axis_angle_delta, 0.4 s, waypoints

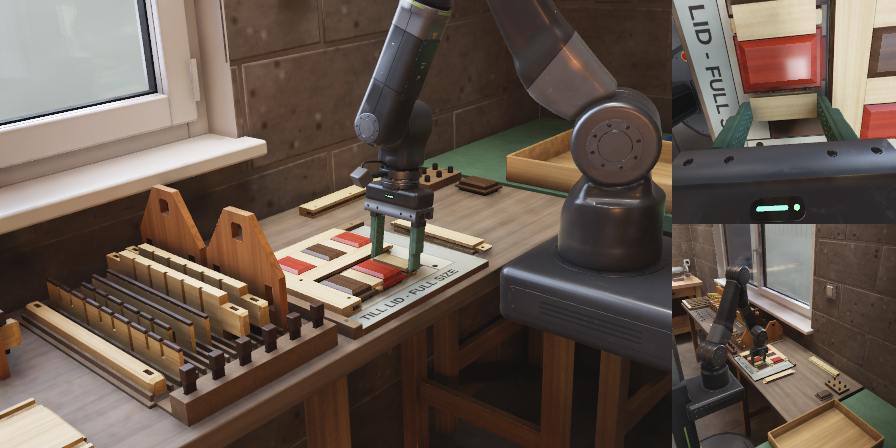R 380 113 838, 0 14 -99, 100 -1 0, 71. Base. Camera -434 1043 1359, 67 -66 -35, -71 -70 -6

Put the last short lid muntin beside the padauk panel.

position: 0.0 1.1 -0.1; rotation: 0.36 -0.57 0.74 0.1; gripper: 6.1
base: 0.0 0.0 0.0
